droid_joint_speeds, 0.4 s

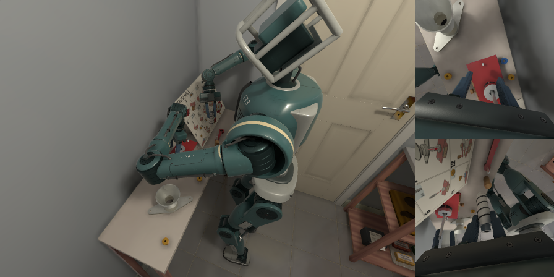R joints 97 65 -114 116 122 -65 96, 332 -192 205, -30 49 -82, -86 -52 0, 26. L joints 71 19 -86 100 63 -101 -42, 429 63 157, 13 21 -97, 86 -51 0, 53. Torso joints 461. Base. Camera 44 593 839, 26 -67 -69, -93 -37 0

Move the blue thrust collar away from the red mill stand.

[0.00, 0.00, 0.00, 0.00, 0.00, 0.00, 0.00, 0.84, -0.05, -0.02, 0.12, -0.25, 0.11, 0.02, 0.45, 0.52, -0.001, 0.000, 0.000, 0.000]
